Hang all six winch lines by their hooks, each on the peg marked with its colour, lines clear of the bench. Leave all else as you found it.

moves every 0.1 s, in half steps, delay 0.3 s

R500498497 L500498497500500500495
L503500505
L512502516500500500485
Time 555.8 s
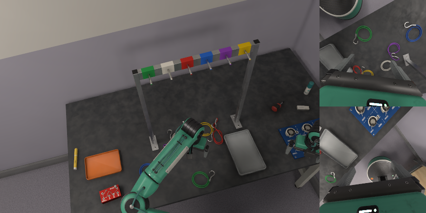C556 R624786370500600500593500464110e693743309 L508794384500600500406500535110e450763315

L524506537503500500500e523480533
L537512562503502500483e536474551
L546520582503502500500e550462563
L553522592504502499483e560456568
L554524594506502498500e567468570
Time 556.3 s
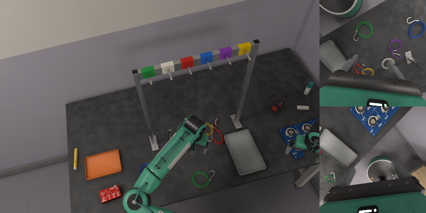C556 R624786370500600500593500464110e693743309 L512796391500600501407500536080e452761318

L554526597506502498483e572484574
L553530595e576492573
L553534595506502501500e583494571
L552538593507502500500e586496566
L552542591507502500500
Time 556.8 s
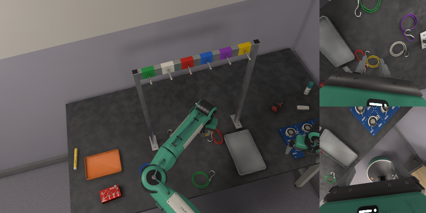C556 R624786370500600499593500464110e693743309 L526803416501600503407500537038e468752336

L549550586
L546558582506502501497
L537562567507502500500
L525564546
L513552525e538528519
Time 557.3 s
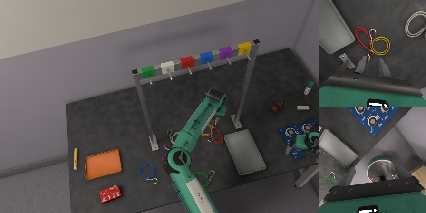C556 R624786370500600500593500464110e693743309 L540816441501600506408499539038e491753354

L507534510
L502514503
L499504498
L500498497
hold
